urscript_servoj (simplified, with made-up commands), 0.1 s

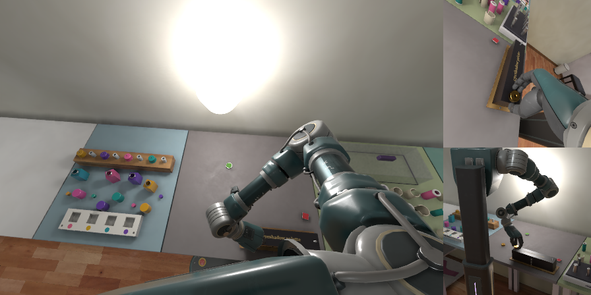R joints 57 23 -128 114 -116 90 46, 179 -125 89, 0 0 -100, -46 -89 0, 33, tips 15 22 125, 24 71 126, 6 71 125, -10 40 66, -22 39 59. Torso joints 896. Base. Camera 120 -14 822, 52 -9 -85, -17 -99 0
servoj([1.0007, 0.4079, -2.2373, 1.9978, -2.0212, 1.5691, 0.8001])
rq_move(167)
set_thumb([0.015, 0.022, 0.125])
set_index([0.024, 0.071, 0.126])
set_middle([0.006, 0.071, 0.125])
set_ring([-0.010, 0.040, 0.066])
set_little([-0.022, 0.039, 0.059])
set_torso([0.896])
set_base([0.000, 0.000, 0.0000])

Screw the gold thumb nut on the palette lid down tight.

servoj([1.0160, 0.3461, -2.3094, 2.0188, -2.0964, 1.6139, 0.7136])
rq_move(200)
set_thumb([0.015, 0.029, 0.125])
set_index([0.024, 0.065, 0.126])
set_middle([0.006, 0.061, 0.125])
set_little([-0.021, 0.039, 0.059])
set_base([0.000, 0.000, -0.0001])
